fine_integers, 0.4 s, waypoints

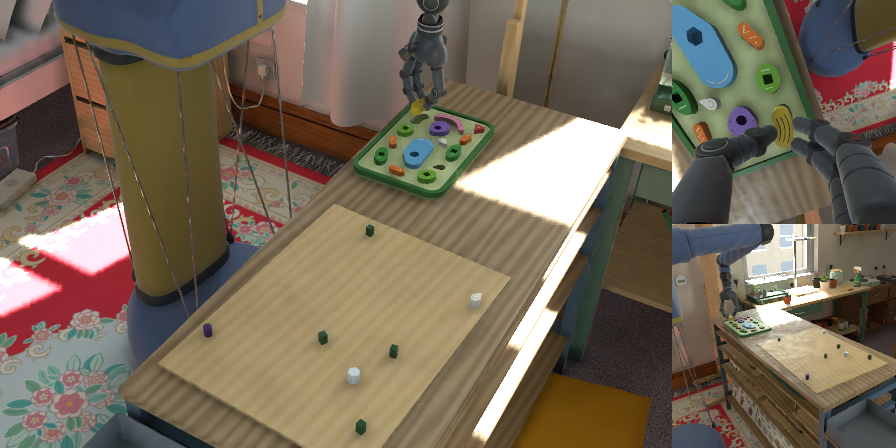R 492 280 73, -1 -1 -100, -95 32 1, 17, tips 0 -20 177, 15 20 178, -15 20 178. Base. Camera 1455 -1329 1185, -47 62 -63, 79 61 1
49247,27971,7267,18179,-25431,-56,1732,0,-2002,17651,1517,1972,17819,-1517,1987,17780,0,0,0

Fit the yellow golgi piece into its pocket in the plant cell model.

49111,28502,6172,18231,-25456,-59,247,0,-1117,17316,1517,1334,17553,-1517,1325,17584,1,-2,0
